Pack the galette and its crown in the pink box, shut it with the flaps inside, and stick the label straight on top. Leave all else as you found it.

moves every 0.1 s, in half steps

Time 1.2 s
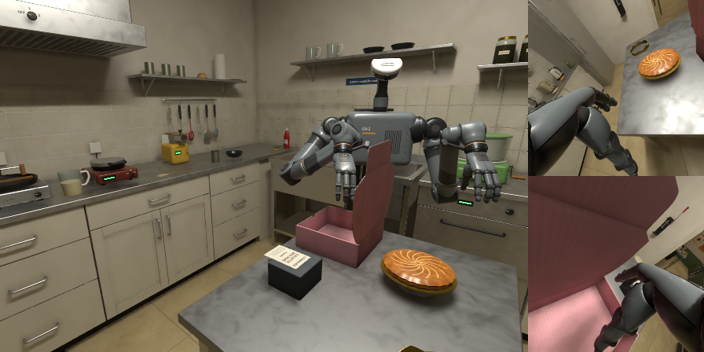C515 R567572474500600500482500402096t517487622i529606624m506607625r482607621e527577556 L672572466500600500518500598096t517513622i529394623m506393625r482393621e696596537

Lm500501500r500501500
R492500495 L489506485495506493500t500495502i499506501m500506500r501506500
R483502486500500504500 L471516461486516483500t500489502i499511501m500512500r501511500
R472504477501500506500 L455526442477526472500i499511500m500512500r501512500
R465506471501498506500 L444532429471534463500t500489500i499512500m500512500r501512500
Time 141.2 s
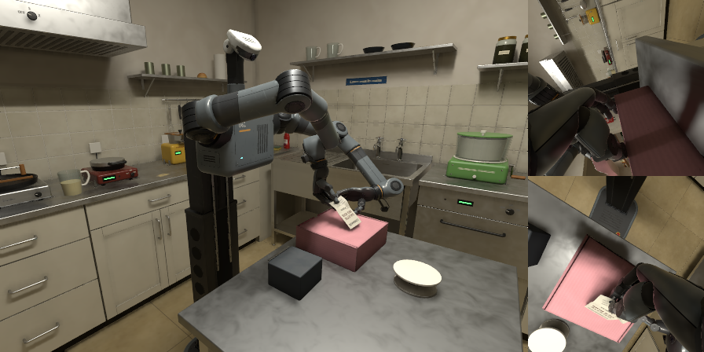C515 R557585480559551437470586542000t517541623i524553624m506554624r487549621e515490436 L577599501435535433575513435056t514488623i527416625m506415624r484415621e577532565

R496512500489496493500
R498506500494498497500
hold
hold
hold
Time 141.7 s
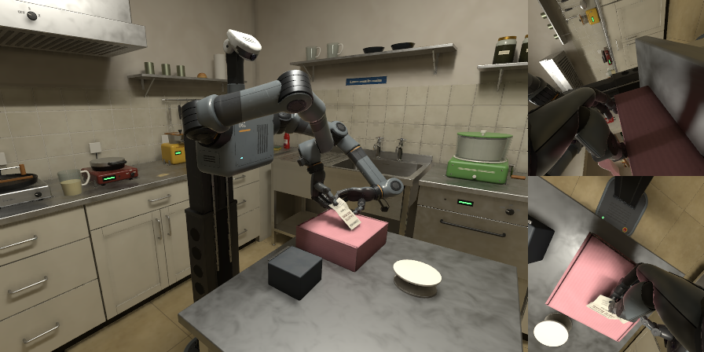C515 R557586480561545435472589536000t516541623i524553624m506554624r487549621e516490439 L577599501435535433575513435056t514488623i527416625m506415624r484415621e577532565

R503502494502500500500
R503506492
R500512496506498505500
R498518502507498509500
R498520502509500511500
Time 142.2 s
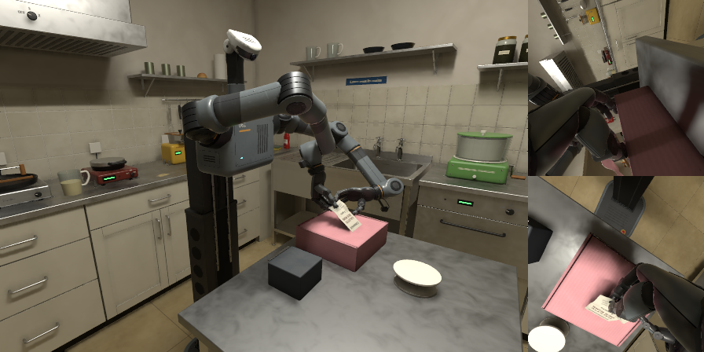C515 R556589479560550438469587539000t516541623i524553624m506554624r487549621e515492437 L577599501435535433575513435056t514488623i527416625m506415624r484415621e577532565

R498522504513500511500
R500524502515500513500
R500524500515500515500
R500522498515500515500
R502518498513500513500
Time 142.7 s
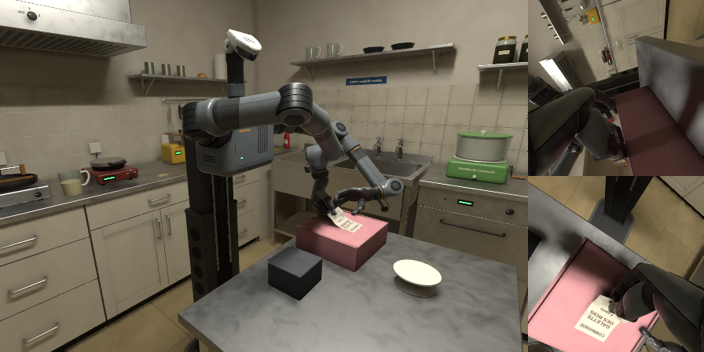C515 R556596480553565445459576550000t516541623i524553624m506554624r487549621e515499430 L577599501435535433575513435056t514488623i527416625m506415624r484415621e577532565

R502512498509500509500
R502506498504500504500
R502502500502500502500
hold
hold
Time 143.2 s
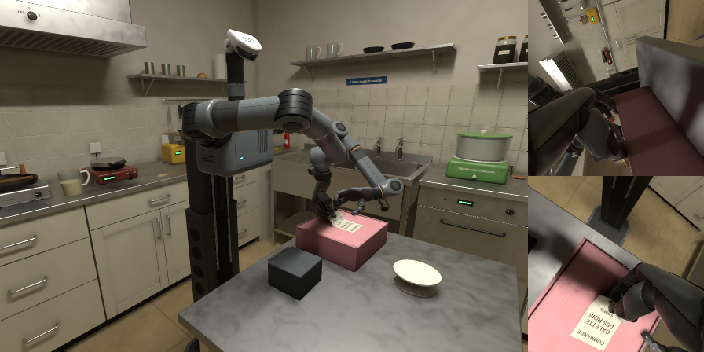C515 R556597480550570448455572553000t516541623i524553624m506554624r487549621e514502428 L577599501435535433575513435056t514488623i527416625m506415624r484415621e577532565

R502498498t501508497i500495498m500497498
Rt500503499i500498499m500499499
R502496498502502504500t500499500i500501500m500501500r500501500
R502496498505500507500
R500496500511498511500t500499500i500501500m500501500r500502500
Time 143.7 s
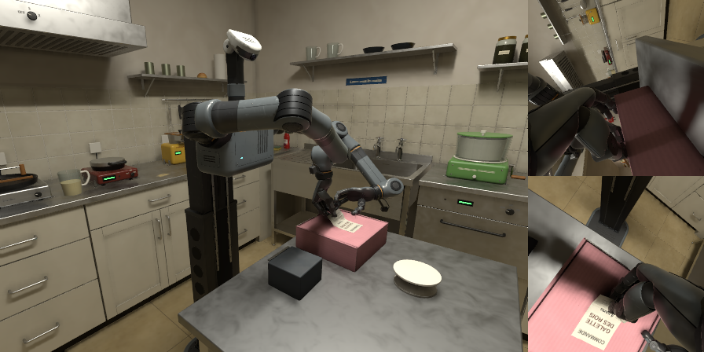C515 R556597480548572449454570555000t516539623i524554624m506555624r487549621e514502426 L577599501435535433575513435056t514488623i527416625m506415624r484415621e577532565

R496498502516498518500r500501500
R498498504522498524500t500497500i500503500m500504500r500504500
R496498504524498526500t500497500r500504500
R498496502524496526500t501491500i501508500m500510500r499513501
R504496496524494526500t500497500i500503500m500505500r499507500
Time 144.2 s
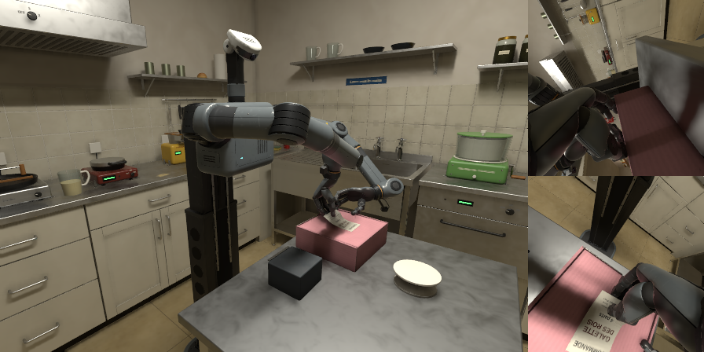C515 R554596481532589466440546565008t516535623i525559624m506560624r487556621e511511419 L576599501435535433575513435056t514488623i527415625m506415624r484415621e577532565

R511498493526494527500t500493500i501507500m500510500r499508500
R513500491525494528500t500497500i500503500m500506500
R513500491523494528500t500492500i501508500m500511500r499509500
R513502491522496526500t500497500i500503500m500506500r500504500
R513502491520496524500t500493500i501507500m500509500r499507500
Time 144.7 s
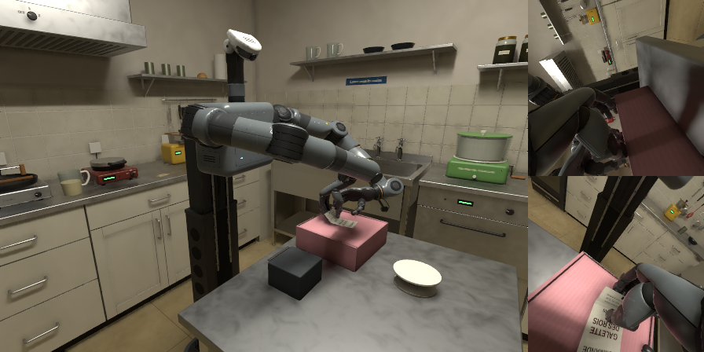C515 R556596480508599490428512569028t516526623i525568624m506573624r486568621e510523419 L576599501435535433575513435057t514488623i527415625m506415624r484415621e577532565

R513502491516496522500t500496500i500503500m500505500r500503500
R511504491514496519500t500491500i501508500m500509500r499508500
R511504493513496515500t500496500i500503500m500504500r500503500
R511506493509498513500t500492500i501507500m500507500r499507500
R511506493505498509500t500496500i500504500m500503500r500504500
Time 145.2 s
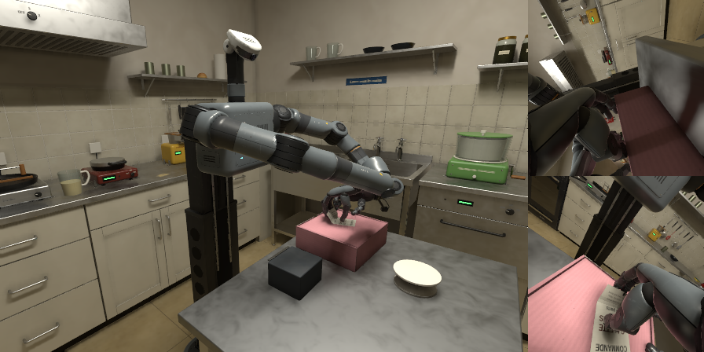C515 R559597478491600504426490566045t516518624i526576624m506583624r485576621e511529425 L576599501435535433575513435057t514488623i527415625m506415624r484415621e577532565

R509510495504498504500t500492500i501508500m500508500r499508500
R504512496500500502500t500493500i501507500m500507500r499507500
R502508496
R502504498t501496500
Rm500501500
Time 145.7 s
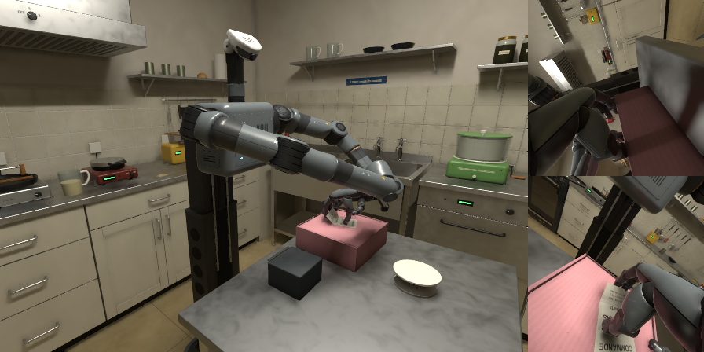C515 R560598478489599505426488566060t516511623i527585624m506590624r484585621e512531428 L576599501435535433575513435057t514488623i527415625m506415624r484415621e577532565

Rt501495500
Rm500499500
Rt500495500m500498500
Rt500495500m500498500
Rm500497500
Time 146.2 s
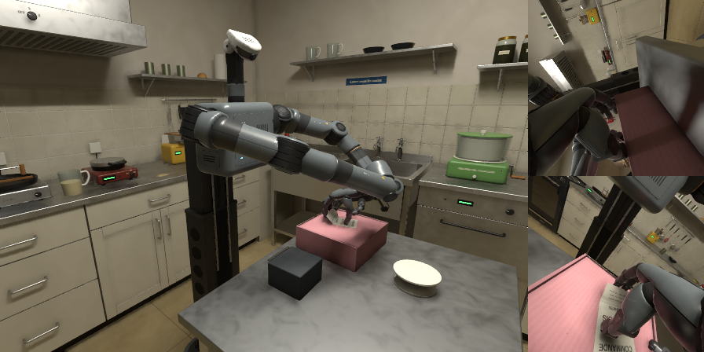C515 R560598478489599505426488566062t517509623i527585624m506589624r484585621e512531428 L576599501435535433575513435057t514489623i527416625m506415624r484415621e577532565

Rt500501500i500497500m500500501r500498500
R500502500498500496500t500505500m500499500r500496500
R498500504495498491500t500511500i500494500m500498500
R495496506493496487500t500514499i500494500m500496500
R495492508491496485500t500507499i500497500m500499500
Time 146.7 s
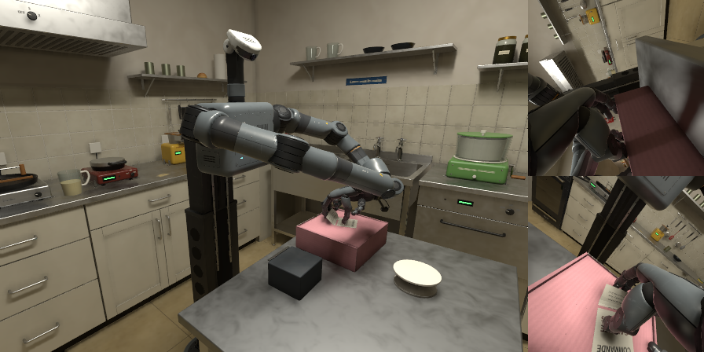C515 R559598478495600502424495565048t517518623i527579624m506586624r484581621e511529425 L577599501435535433575513435057t514489623i527415625m506415624r484415621e577532565

R495492508488496481500t500504500i500498500m500499500
R493492509486494479500t500498500i500501500m500501500
R493492509486494477500t500501500i500499500m500499500
R493494509486494477500t500498500i500501500m500501500
R493494509486494477500t500502500i500499500m500499500
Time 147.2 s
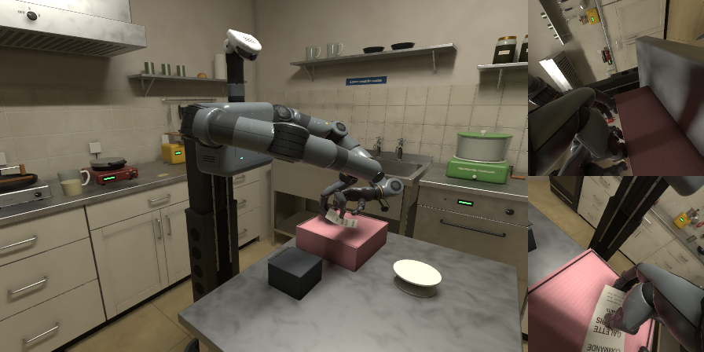C515 R558596480516598489422519559044t517520623i526577624m506585624r484581621e510520420 L577599501435535433575513435057t514489623i527415625m506415624r484415621e577532565

R493496509486494477500t500499500i500502500m500501500
R493498511486494475500t500508499i500494500m500493500r500498500
R493498507486494475500t500505500i500495500r501493500
R491500505486494477500t500498501i500499500m500499500r500498500
R491502507486494479500t500501501i500497500m500497500r500494500
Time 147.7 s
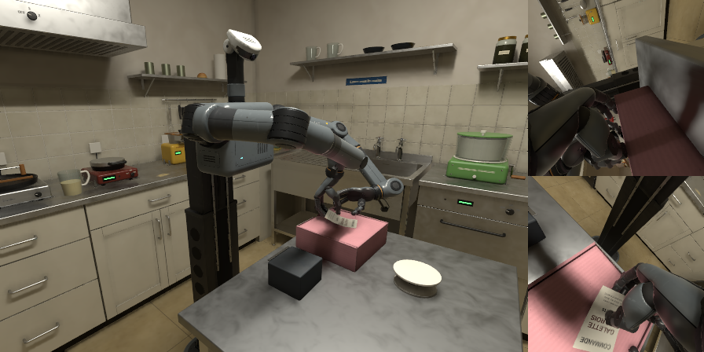C515 R556595482539589477426545550036t517524623i526573624m506580624r485577621e511511419 L577599501435535433575513435057t514488623i527415625m506415624r484415621e577532565

R491502507488494481500t500507500i499491500m500492500r501491500
R493504505488494481500t500503500i500496500m500495500r501494500
R494504503490496483500t500503500i500495500m500495500r501494500
R493504505493496487500t500502500i500495500m500495500r501494500
R494506503495496491500r501494499
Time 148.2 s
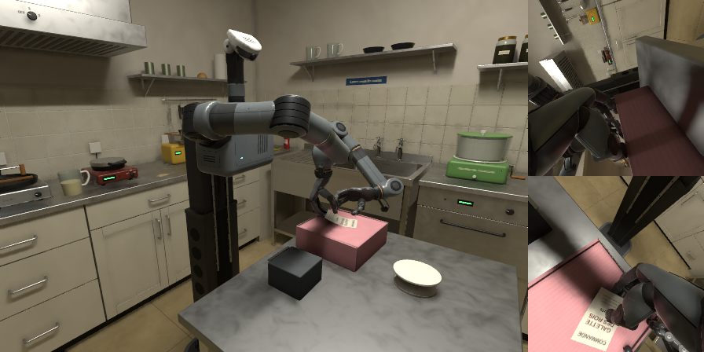C515 R554596483555578471434562541024t517528624i525565625m506572624r486567622e512505421 L576599501435535433575513435057t514489623i527415625m506415624r484415621e577532565

R496506502495498493500t500503500i500495500m500495500r501494499
R496504504497498494500t500503500i500495500m500495500r501494500
R498504504498500496500t500503500i500495500m500495500
R500502500498500498500t500504500i500495500m500495500r500495500
Rt500504500i500495500m500495500r500494500
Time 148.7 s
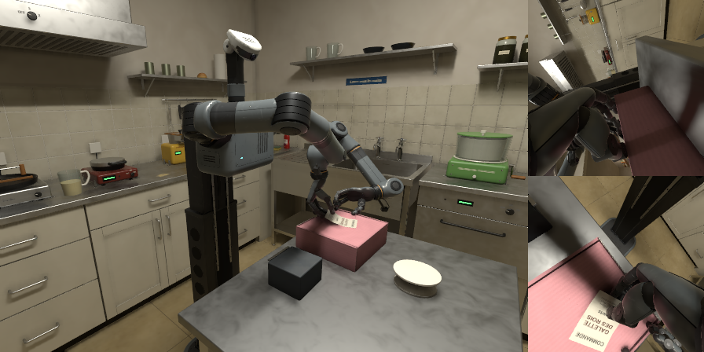C515 R553597484559574469436567538012t517533624i524557625m506564624r486558621e513504423 L577599501435535433575513435057t514489623i527415625m506415624r484415621e577532565

Rt500504500i499495500m500495500r500495500
Rt500504500i500495500m500495500r500495500
Rt500504500m500495500
Rt500504500m500495500
Rt499500500m500495500
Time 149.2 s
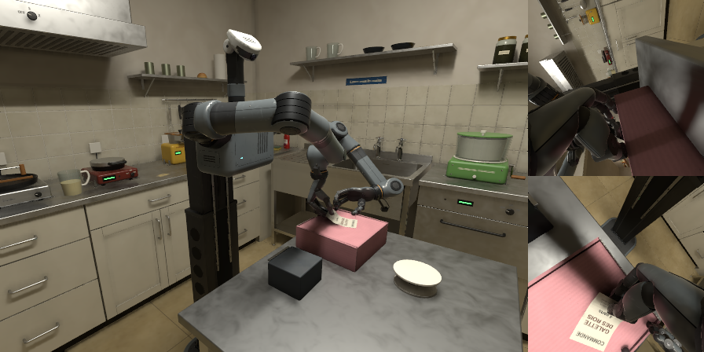C515 R553597483559574469436567538000t517538624i524552625m506556625r487552621e513504423 L577599501435535433575513435057t514489623i527415625m506415624r484415621e577532565

R502496500t500499500m500495500
R502492500t500506498i500495498m500500499r500496500
R504486498t501512496i499493497m500500498
R506482497t502516495i499492497m500499498
R508476497t502514495
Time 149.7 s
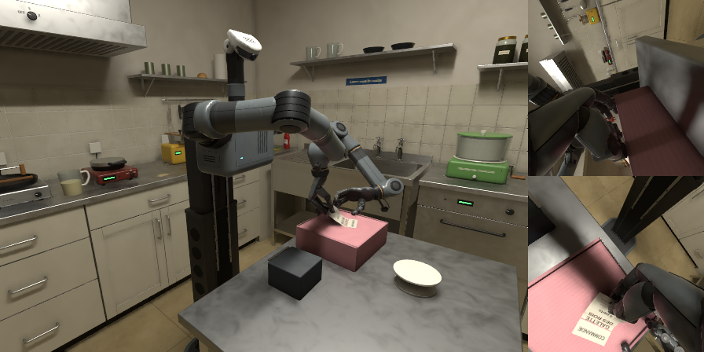C515 R554594483559574469436567538000t517539623i524552625m506554624r487548621e512502423 L577599501435535433575513435057t514488623i527415625m506415624r484415621e577532565

R508472497i499491497
R508468497t502511496i499490496
R509466495m500497499
R511464495
R513466495
